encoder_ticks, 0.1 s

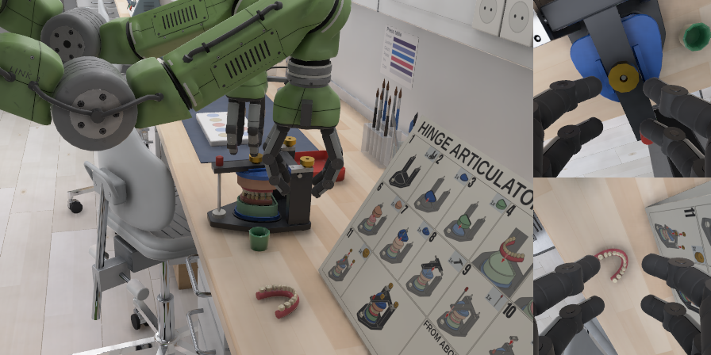R joints -4 -28 79 67 106 164 132, 441 -170 1032, 0 0 -100, 93 -36 0, 31, tips 18 -24 146, 18 23 147, -18 23 147, -18 -23 147. L joints -21 -31 81 61 122 146 -151, 420 67 1005, 0 0 -100, -40 -92 0, 30, tips 18 23 147, 18 -23 147, -18 -23 147, -18 23 147. Torso joints 815. Base. Camera 150 -924 1396, 27 87 -41, 96 -28 4
1997,1732,2941,2811,3253,3911,3545,31,18,-24,146,18,23,147,-18,23,147,-18,-23,147,1807,1695,2975,2744,3431,3707,334,30,18,23,147,18,-23,147,-18,-23,147,-18,23,147,815,0,0,2048

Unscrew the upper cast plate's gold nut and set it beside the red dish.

1997,1731,2943,2811,3252,3912,3545,31,18,-24,146,18,23,147,-18,23,147,-18,-23,147,1806,1694,2951,2744,3474,3652,376,30,18,23,147,18,-23,147,-18,-23,147,-18,23,147,814,0,0,2048
